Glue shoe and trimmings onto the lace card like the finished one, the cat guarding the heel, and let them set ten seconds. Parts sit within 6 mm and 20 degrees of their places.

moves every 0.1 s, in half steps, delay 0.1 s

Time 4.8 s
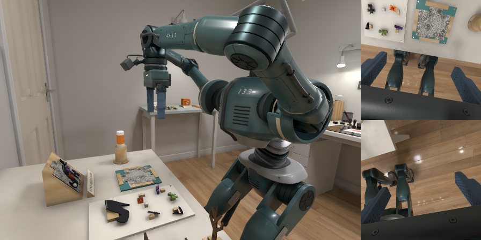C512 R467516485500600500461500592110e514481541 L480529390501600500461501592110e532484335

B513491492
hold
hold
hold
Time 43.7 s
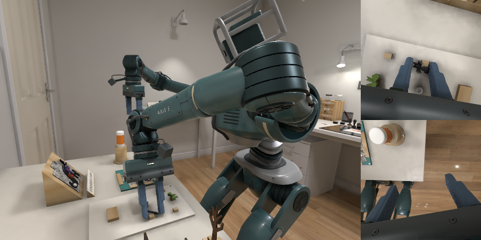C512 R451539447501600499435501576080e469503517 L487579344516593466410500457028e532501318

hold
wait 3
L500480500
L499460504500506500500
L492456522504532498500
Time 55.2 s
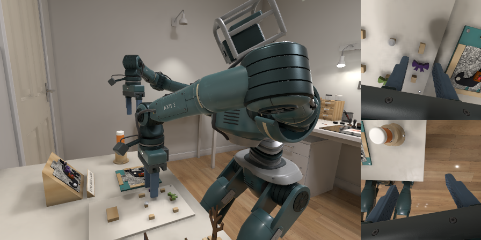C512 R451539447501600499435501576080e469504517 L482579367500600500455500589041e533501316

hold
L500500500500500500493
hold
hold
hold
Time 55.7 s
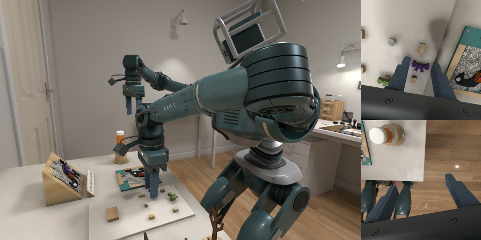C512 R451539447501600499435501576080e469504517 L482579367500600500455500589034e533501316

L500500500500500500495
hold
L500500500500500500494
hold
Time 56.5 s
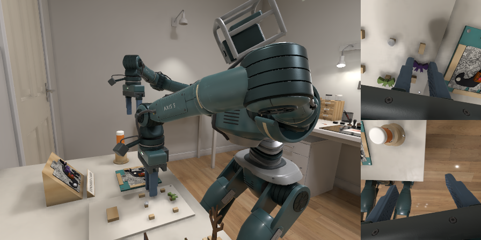C512 R451539447501600499435501576080e469504517 L482579367500600500455500589025e533501316

L495458506
L477454533e478474529
L458470564e449478553
L444484584
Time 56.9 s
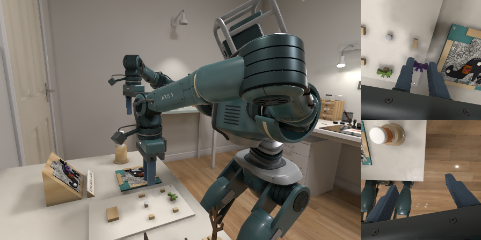C512 R451539447501600499435501576080e469504517 L479572371500600500455500589024e532498318

L440496591
L443504588
L450508576
L467520548
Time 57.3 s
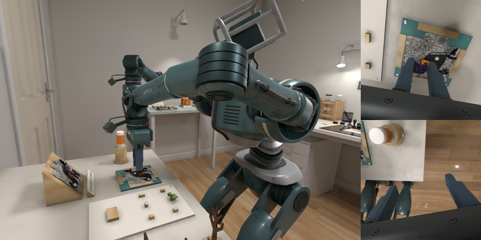C512 R451539447501600499435501576080e469504517 L467571389500600500455500589024e518498333

L486532519e485510521
L496526502e495506506
hold
L500500500
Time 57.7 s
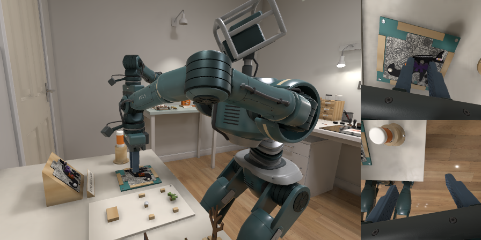C512 R451539447501600499435501576080e469504517 L464576393500600500455500589024e513500340

hold
L500500500
L499508502
L499516502
L500514503
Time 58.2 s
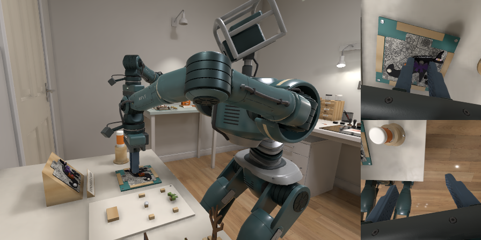C512 R451539447501600499435501576080e469504517 L464577393500600500455500589024e513501340

L502506501500500500510
hold
hold
hold
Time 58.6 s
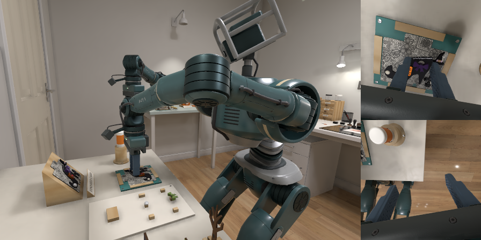C512 R451539447501600499435501576080e469504517 L464578393500600500455500589034e513502340

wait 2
L500480497
L504462490500500500497
L517464462
L529482430500502500497
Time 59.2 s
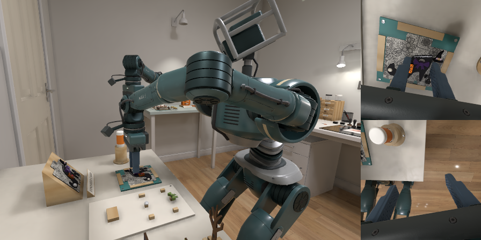C512 R451539447501600499435501576080e469504517 L464575393500600500455500589032e514500339

L537494408e556488429
R500500500 L540498402
L541500401
L541502401498500499495
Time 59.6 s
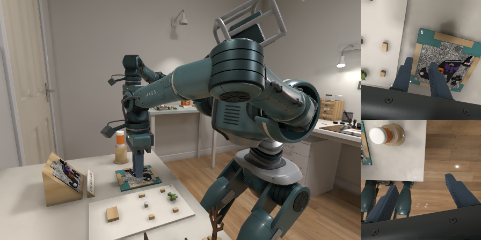C512 R451539447501600499435501576080e469504517 L471572376499600500456499590029e524498326

L540502405e567504444
L536502415e563502454
L525508440
L513516466
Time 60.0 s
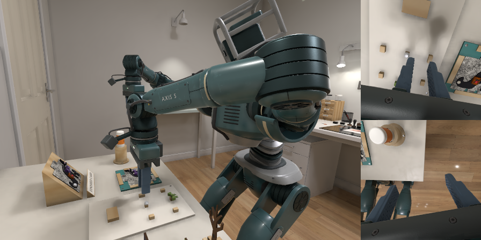C512 R451539447501600499435501576080e469504517 L480572357500600500456500590024e539499313

L505514488
hold
hold
hold
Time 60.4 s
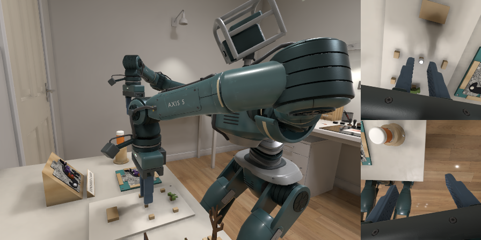C512 R451539447501600499435501576080e469504517 L481575352500600500456500590024e542500311

L499506502500502500500
L499514502
L500518500
L500516500
L500510500
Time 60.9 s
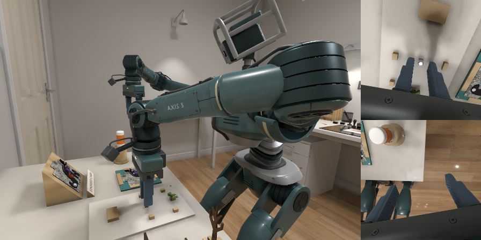C512 R451539447501600499435501576080e469504517 L481577352500600500457500590024e541501311

hold
hold
L500500500500500500493
hold
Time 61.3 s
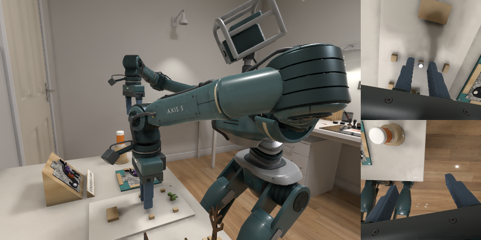C512 R451539447501600499435501576080e469504517 L481578352500600500457500590024e541502311

hold
hold
L500500500500500500496
hold
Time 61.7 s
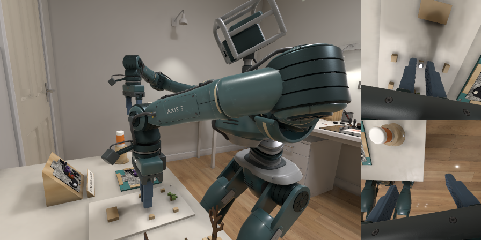C512 R451539447501600499435501576080e469504517 L481578352500600500457500590013e541502311

L500500500500500500496
hold
hold
hold
L500478503500500500497
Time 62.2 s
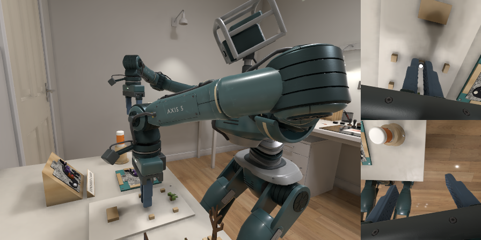C512 R451539447501600499435501576080e469504517 L481578352500600500457500590010e541502311

L500460513
L495464546
L490484582e456478536
L488496606e437480551
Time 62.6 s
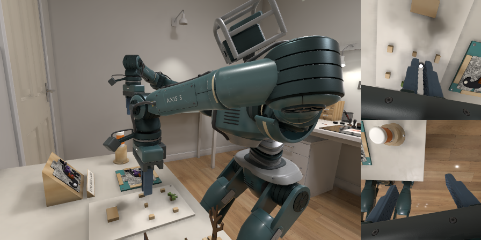C512 R451539447501600499435501576080e469504517 L481572358500600500456500590010e540500313

L488498609e435486557
L490504603e440494557
L491508590e449498553
L493520557502498501500e464506535
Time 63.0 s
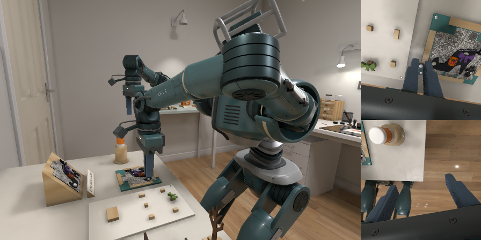C512 R451539447501600499435501576080e469504517 L478572380500600499457501590010e527497324

L497530521e481512516
L499524502
L500510500
hold
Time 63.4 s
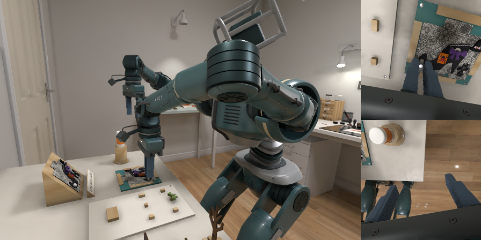C512 R451539447501600499435501576080e469504517 L478577385500600500456500590010e522498329

hold
L500510497
L500516497
L498514499
L500506500500500500507
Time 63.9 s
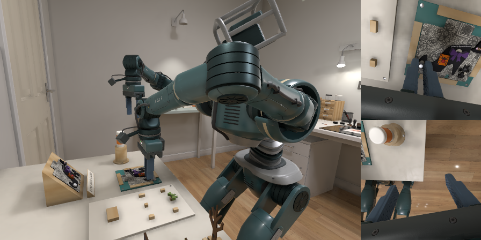C512 R451539447501600499435501576080e469504517 L478579385500600500456500590010e521499328

L500502500
hold
hold
hold
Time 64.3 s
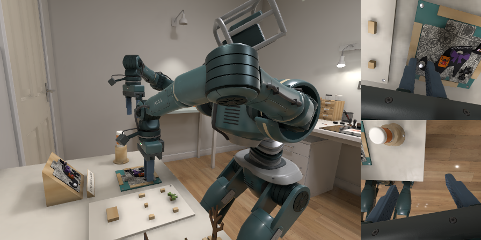C512 R451539447501600499435501576080e469504517 L477579385500600500456500590017e521499328

hold
L500476500
L500452500500500500507
L503434497
L505434494500500500522
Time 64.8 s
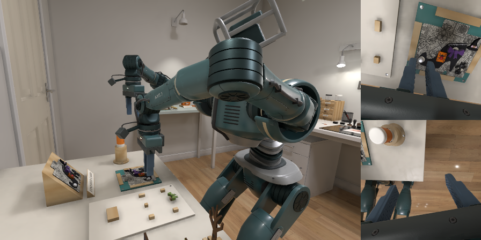C512 R451539447501600499435501576080e469504517 L477573385499600500456500590022e522497328

L508440488
L510448485498500499522e521476491
L510452485e522474493
L509454484501500498522e522480490
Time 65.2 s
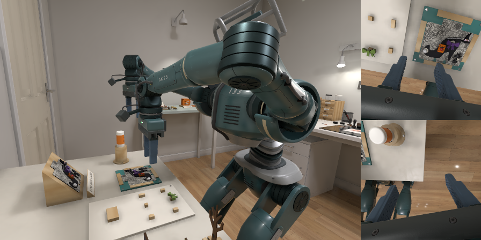C512 R451539447501600499435501576080e469504517 L479561382500600500456500590052e527492326

L510456482e523482488
L510456482500500500521
L510456485
L509458487500500500512
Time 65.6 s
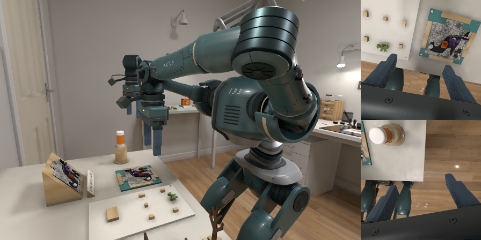C512 R451539447501600499435501576080e469504517 L481552379500600500456500590083e531488324

L508468488
L505478491
L503488497
hold
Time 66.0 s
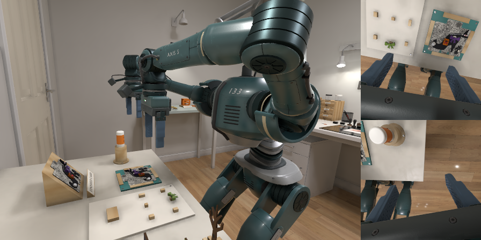C512 R451539447501600499435501576080e469504517 L482545377500600500456500590090e535486323

L500500500
hold
hold
hold
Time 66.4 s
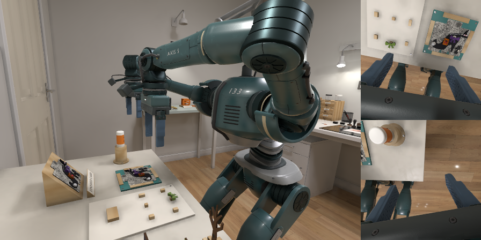C512 R451539447501600499435501576080e469504517 L482545377500600500456500590090e535486323

hold
hold
hold
hold
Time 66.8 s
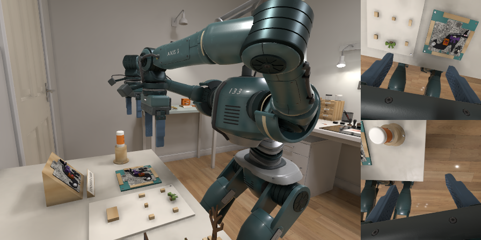C512 R451539447501600499435501576080e469504517 L482545377500600500456500590090e535486323

hold
hold
hold
hold
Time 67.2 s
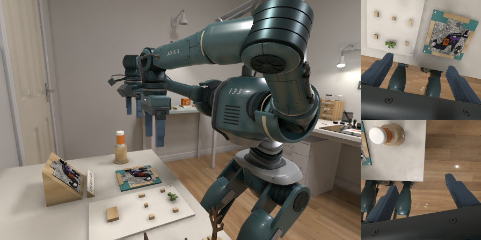C512 R451539447501600499435501576080e469504517 L482545377500600500456500590090e535486323

hold
hold
hold
hold
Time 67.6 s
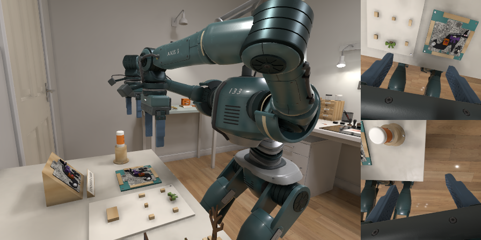C512 R451539447501600499435501576080e469504517 L482545377500600500456500590090e535486323

hold
hold
hold
hold
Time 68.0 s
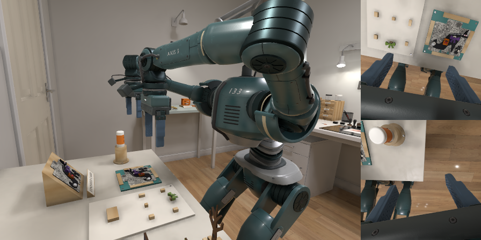C512 R451539447501600499435501576080e469504517 L482545377500600500456500590090e535486323

hold
hold
hold
hold
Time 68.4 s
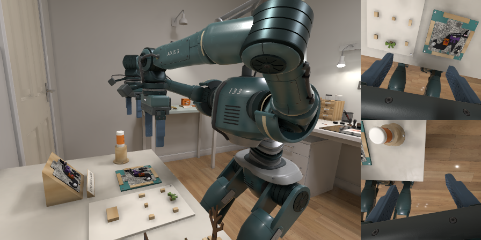C512 R451539447501600499435501576080e469504517 L482545377500600500456500590090e535486323

hold
hold
hold
hold
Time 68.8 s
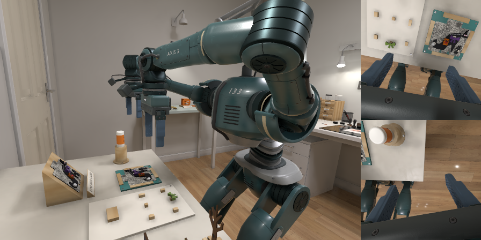C512 R451539447501600499435501576080e469504517 L482545377500600500456500590090e535486323

hold
hold
hold
hold
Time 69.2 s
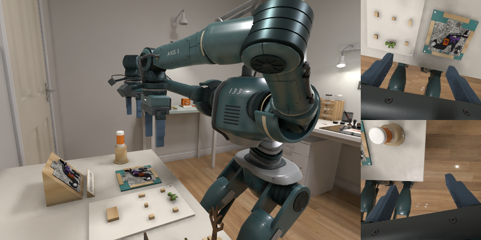C512 R451539447501600499435501576080e469504517 L482545377500600500456500590090e535486323

hold
hold
hold
hold
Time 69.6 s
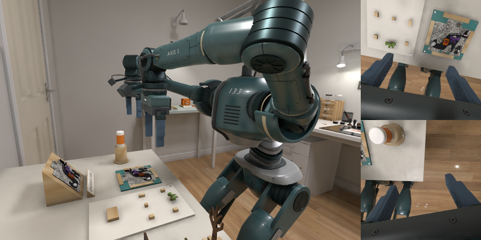C512 R451539447501600499435501576080e469504517 L482545377500600500456500590090e535486323

hold
hold
hold
hold
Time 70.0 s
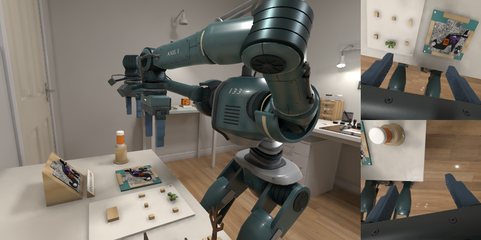C512 R451539447501600499435501576080e469504517 L482545377500600500456500590090e535486323

hold
hold
hold
hold
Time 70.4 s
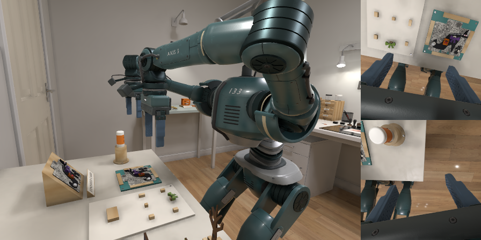C512 R451539447501600499435501576080e469504517 L482545377500600500456500590090e535486323

hold
hold
hold
hold
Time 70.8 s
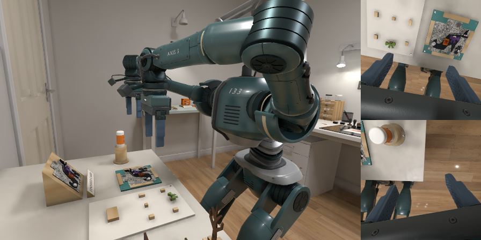C512 R451539447501600499435501576080e469504517 L482545377500600500456500590090e535486323

hold
hold
hold
hold
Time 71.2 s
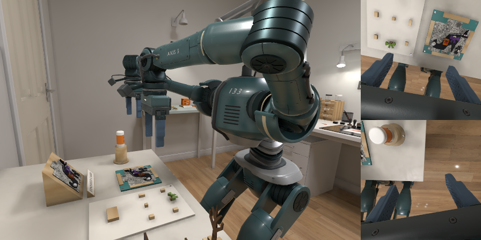C512 R451539447501600499435501576080e469504517 L482545377500600500456500590090e535486323

hold
hold
hold
hold
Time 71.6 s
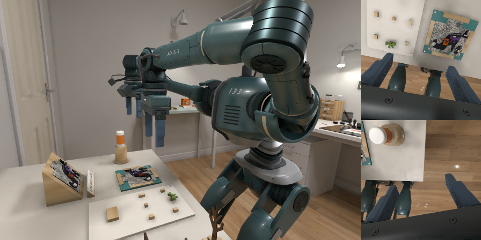C512 R451539447501600499435501576080e469504517 L482545377500600500456500590090e535486323

hold
hold
hold
hold
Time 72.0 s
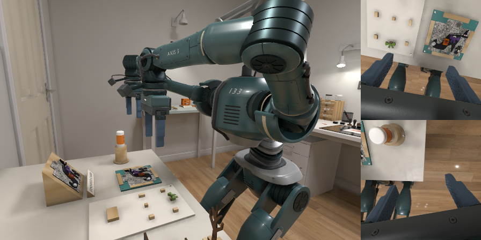C512 R451539447501600499435501576080e469504517 L482545377500600500456500590090e535486323

hold
hold
hold
hold
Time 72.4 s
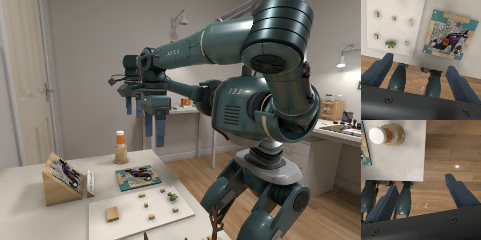C512 R451539447501600499435501576080e469504517 L482545377500600500456500590090e535486323

hold
hold
hold
hold
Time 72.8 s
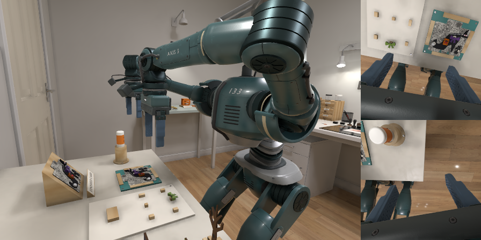C512 R451539447501600499435501576080e469504517 L482545377500600500456500590090e535486323

hold
hold
hold
hold
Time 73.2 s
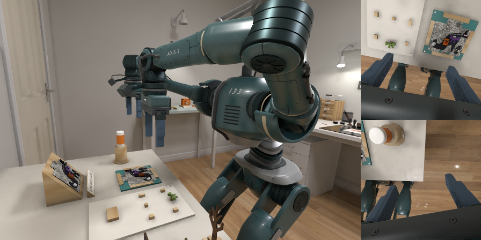C512 R451539447501600499435501576080e469504517 L482545377500600500456500590090e535486323

hold
hold
hold
hold
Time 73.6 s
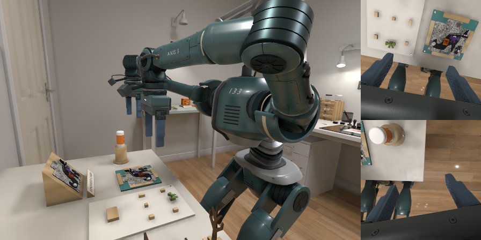C512 R451539447501600499435501576080e469504517 L482545377500600500456500590090e535486323

hold
hold
hold
hold
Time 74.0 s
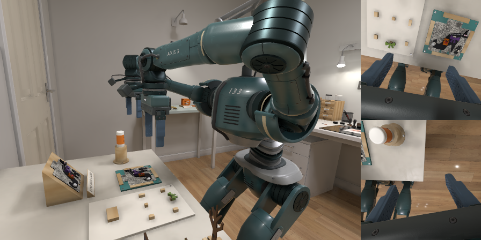C512 R451539447501600499435501576080e469504517 L482545377500600500456500590090e535486323

hold
hold
hold
hold
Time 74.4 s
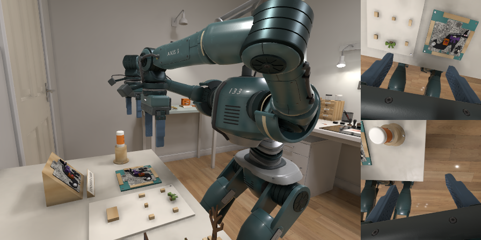C512 R451539447501600499435501576080e469504517 L482545377500600500456500590090e535486323

hold
hold
hold
hold
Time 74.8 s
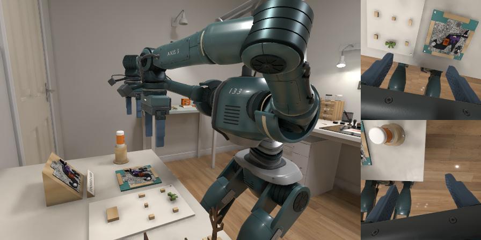C512 R451539447501600499435501576080e469504517 L482545377500600500456500590090e535486323

hold
hold
hold
hold
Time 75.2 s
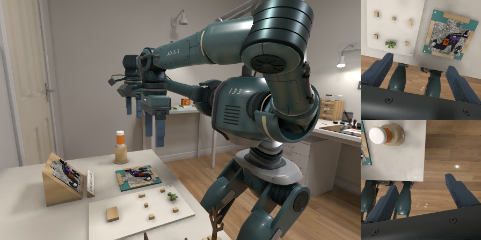C512 R451539447501600499435501576080e469504517 L482545377500600500456500590090e535486323

hold
hold
hold
hold
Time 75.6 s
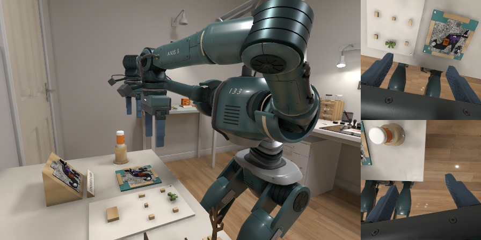C512 R451539447501600499435501576080e469504517 L482545377500600500456500590090e535486323

hold
hold
hold
hold
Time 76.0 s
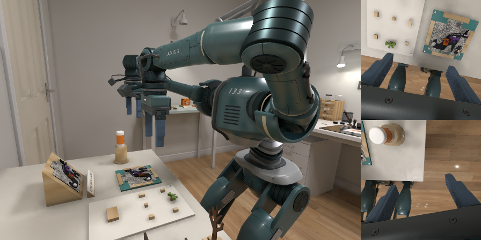C512 R451539447501600499435501576080e469504517 L482545377500600500456500590090e535486323

hold
hold
hold
hold
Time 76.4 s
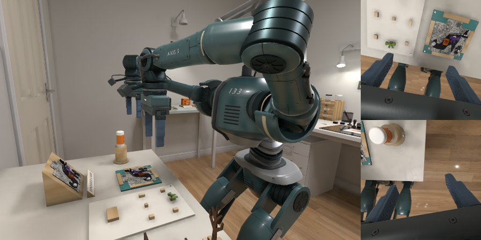C512 R451539447501600499435501576080e469504517 L482545377500600500456500590090e535486323

hold
hold
hold
hold
